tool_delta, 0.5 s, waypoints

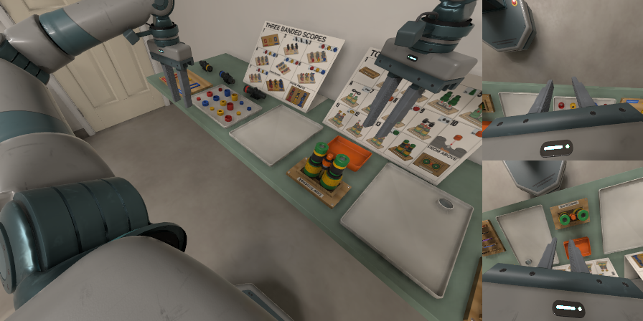R 314 273 352, 0 100 0, -32 0 95, 30. L -192 325 558, 0 100 -1, -79 0 61, 48. Base. Camera 496, 0 74 67, 100 0 0

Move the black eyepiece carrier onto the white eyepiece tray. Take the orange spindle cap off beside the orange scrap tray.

R519496526500500575500 L500500500500500500500 B500500500
